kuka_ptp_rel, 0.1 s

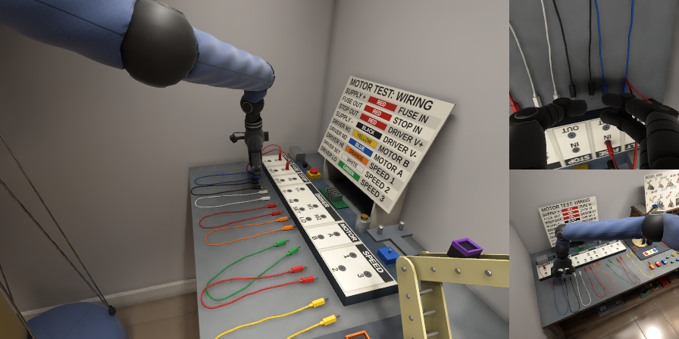R joints 66 18 -86 66 -67 -19 61, 891 -20 67, 11 12 -99, 33 93 15, 20, tips 0 -22 158, 15 20 160, -15 21 160. Torso joints 934. Base. Camera 543 -840 538, 34 81 -47, 92 -39 0

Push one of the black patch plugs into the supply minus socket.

PTP_REL {A1 0.25, A2 -1.15, A3 -0.96, A4 -1.71, A5 -0.58, A6 0.21, A7 -1.90}
GRIP(19.7)
SET_base({forward 0.1, left -0.1, turn_left -0.05})
